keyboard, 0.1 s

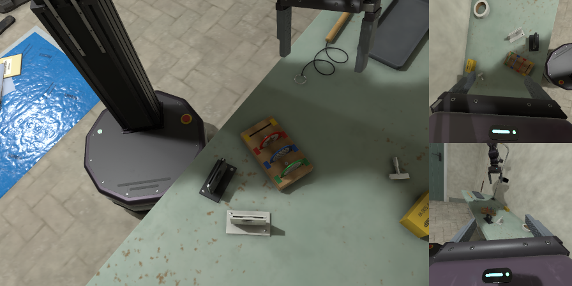R -449 429 111, 97 7 25, 26 -43 -87, 110. L 121 403 329, 4 90 -43, -79 29 53, 110. Camera 709, -9 90 42, 100 10 0

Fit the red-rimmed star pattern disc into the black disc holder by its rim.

-
